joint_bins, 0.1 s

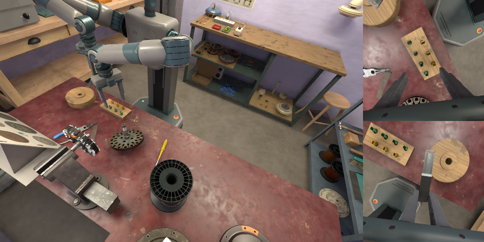R joints 121 35 -108 137 -75 72 -103, 408 -129 130, 5 1 -100, 34 -94 0, 25. L joints 115 24 -111 115 -72 76 -26, 505 83 101, -2 7 -100, -94 34 4, 85. Torso joints 542. Base. Camera 961 637 747, -62 -22 -75, -46 88 13

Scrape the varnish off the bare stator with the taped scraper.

128 128 128 128 128 128 128 0 129 128 127 125 128 132 111 159 128 128 128 128
